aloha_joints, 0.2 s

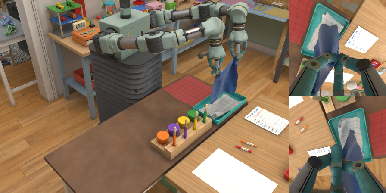R joints 104 0 -85 47 -133 119 63, 639 -17 268, 21 -3 -98, -54 83 -14, 15, tips 0 4 140, -16 0 132, 23 -15 127. L joints 106 23 -88 54 -118 111 49, 660 175 284, 20 -13 -97, 60 80 2, 0, tips 0 7 148, 8 -5 149, -6 -1 148. Torso joints 260. Base. Camera 1139 -1188 1009, -52 62 -59, 77 63 -1
[1.854, 0.403, -1.543, 0.948, -2.059, 1.938, 0.858, 0.00, 0.000, 0.007, 0.148, 0.008, -0.005, 0.149, -0.006, -0.001, 0.148, 1.823, -0.002, -1.486, 0.828, -2.323, 2.076, 1.101, 0.11, 0.000, 0.004, 0.140, -0.016, 0.000, 0.132, 0.023, -0.015, 0.127, 0.260, 0.000, 0.000, 0.000]

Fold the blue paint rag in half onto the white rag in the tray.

[1.824, 0.372, -1.506, 0.884, -2.079, 1.833, 0.869, 0.09, 0.000, -0.009, 0.139, -0.016, 0.008, 0.134, 0.015, 0.009, 0.134, 1.804, -0.011, -1.476, 0.782, -2.361, 1.977, 1.114, 0.12, 0.000, 0.010, 0.136, -0.012, -0.007, 0.132, 0.021, -0.012, 0.130, 0.260, 0.000, 0.000, 0.000]
